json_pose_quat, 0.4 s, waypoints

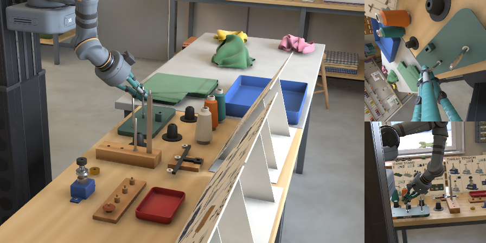R 458 -84 96, 37 63 -68, 13 -76 -63, 12. Base. Camera 1075 -1656 682, -27 89 -37, 95 30 3
{"arm": {"position": [0.458, -0.084, 0.096], "rotation": [0.344, -0.917, 0.004, -0.201], "gripper": 0.012}, "base": [0.000, 0.000, 0.000]}

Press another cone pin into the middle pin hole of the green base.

{"arm": {"position": [0.457, -0.085, 0.087], "rotation": [0.343, -0.918, 0.004, -0.201], "gripper": 0.000}}
